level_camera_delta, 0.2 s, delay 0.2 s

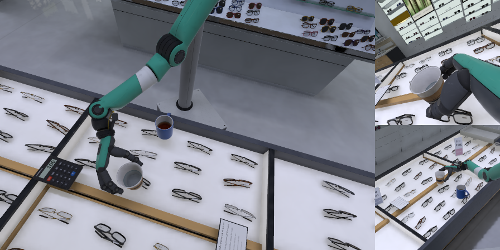R -165 664 178, 72 56 -40, -49 0 -87, 94, tips 22 2 153, 30 116 155, 6 117 154. Camera 726, 7 84 53, 100 -9 0

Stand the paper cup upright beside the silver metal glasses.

R511508494500500500499t500499500i500499500m500499500
